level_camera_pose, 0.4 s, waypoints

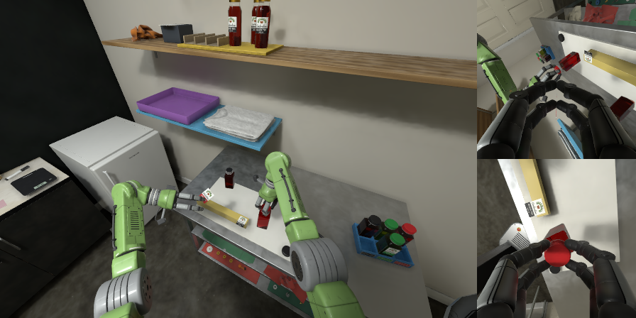R 119 653 443, -8 100 -4, 67 8 74, 21, tips 19 -17 146, 18 20 146, -18 21 145, -18 -18 146. L -147 568 402, 93 35 7, -33 77 55, 0, tips 19 6 146, 18 -7 146, -18 -6 147, -18 7 146. Base. Camera 830, 0 65 76, 100 0 0
R530663361492600496567508574021t500500500i500500500m500500500r500500500 L463642350593535507467577555000t500500500i500500500m500500500r500500500 B500500500

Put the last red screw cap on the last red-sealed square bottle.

R526652364479598498503503600006t499516493i501478492m501476490r501521491 L463642350593535507467577554000t500498499i500503498m500504498r500496498
